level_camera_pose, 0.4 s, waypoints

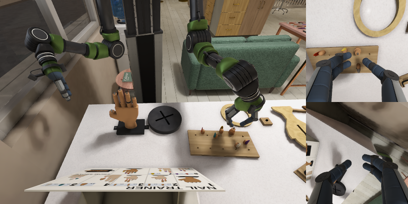R -392 411 483, 12 98 -17, -55 21 81, 25, tips 0 -22 146, 12 21 147, -12 21 147. L 333 493 379, 0 100 0, 98 0 -19, 26, tips 0 22 145, 12 -21 147, -12 -21 147. Camera 584, -2 69 72, 100 3 0
R402603371512598483445521581025t500500500i500500500m500500500 L583623345500600500598500481026t500500500i500500500m500500500

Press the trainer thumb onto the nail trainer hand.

R402603371512598483445521581026 L585626345500600500598500482026t500499500i500499499
